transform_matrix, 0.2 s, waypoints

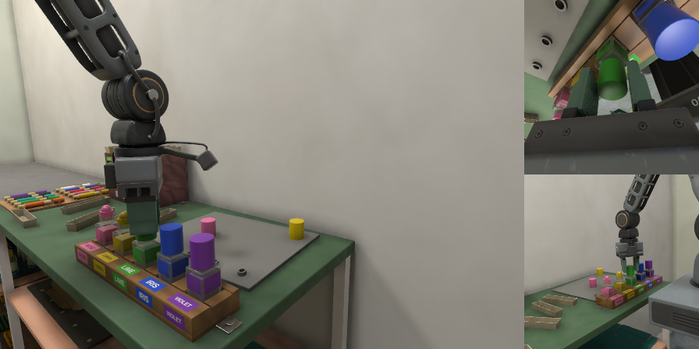R 377 1 98, 0 0 -100, -60 -80 0, 37. Base. Camera 143 -418 250, 77 61 -18, 62 -78 -1
matrix: 0.800 -0.600 -0.002 0.377 -0.600 -0.800 -0.001 0.001 -0.001 0.003 -1.000 0.098; gripper: 0.037
base: 0.000 0.000 0.000

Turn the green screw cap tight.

matrix: 0.799 -0.601 -0.002 0.377 -0.601 -0.799 -0.002 0.001 -0.001 0.003 -1.000 0.098; gripper: 0.026
